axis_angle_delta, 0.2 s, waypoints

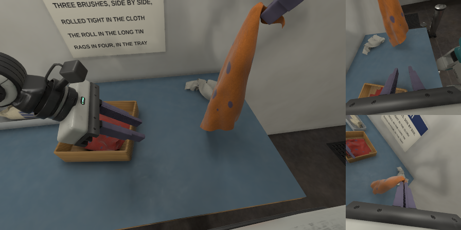R 414 -235 433, 67 -3 -74, 50 -73 47, 3. L 387 37 190, 11 -62 -78, -99 -10 -6, 36. Base. Head -10 50. Camera 146 -14 520, 63 -11 -76, -18 -98 0

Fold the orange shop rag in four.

right position: 0.0 0.0 0.0; rotation: 0.38 -0.09 0.92 0.1; gripper: 0.4
head: -0.1 0.0
